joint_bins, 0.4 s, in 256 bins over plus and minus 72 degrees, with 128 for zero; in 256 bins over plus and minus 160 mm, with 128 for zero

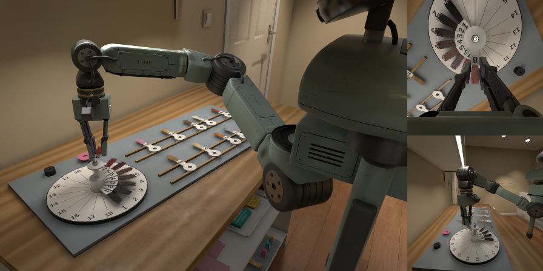R joints 38 113 -81 90 -63 97 -75, 724 108 109, -4 5 -100, 76 65 0, 17. Torso joints 574. Base. Camera 120 564 518, 46 -76 -45, -85 -53 3

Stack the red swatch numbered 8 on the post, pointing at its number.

129 125 125 132 125 124 129 26 128 128 128 128
